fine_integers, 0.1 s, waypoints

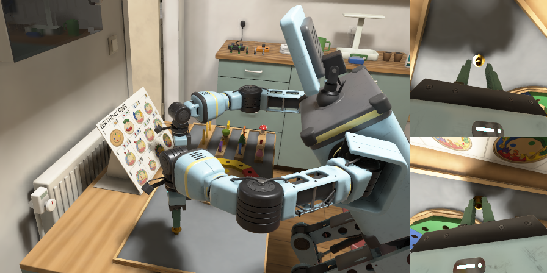R 674 -88 43, 0 1 -100, 38 -92 -1, 16. L 575 296 68, 0 0 -100, 37 -93 0, 33. Base. Camera 331 1111 781, 18 -88 -45, -98 -21 3
67387,-8841,4269,-30715,-6113,3,1582,57479,29632,6813,-30804,-5962,30,3280,0,0,0

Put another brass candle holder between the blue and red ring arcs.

67218,-8747,5258,-30803,-5952,-60,41,57527,29550,6839,-30789,-5917,1,3280,-25,46,2
